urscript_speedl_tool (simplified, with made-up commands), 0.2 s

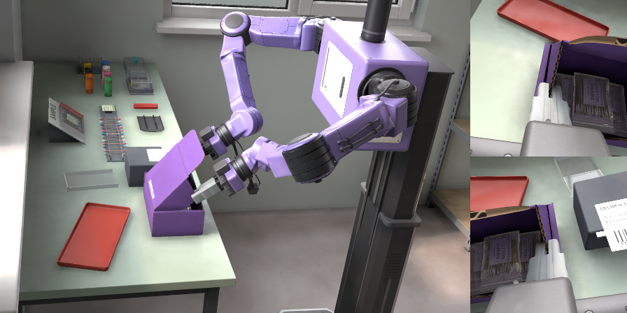R -49 892 1679, -79 58 -19, -22 1 97, 2. L -3 895 1492, -79 58 -20, -25 -1 97, 2. Base. Camera 1011, 5 46 89, 99 -11 0

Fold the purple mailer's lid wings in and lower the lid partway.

right: speedl(in_tool([-0.011, 0.000, -0.003, 0.00, 0.08, 0.00]), a=5)
right: rq_move(246)
left: speedl(in_tool([-0.010, -0.003, 0.001, 0.00, 0.14, -0.01]), a=5)
left: rq_move(246)
set_base([0.000, 0.000, 0.00])
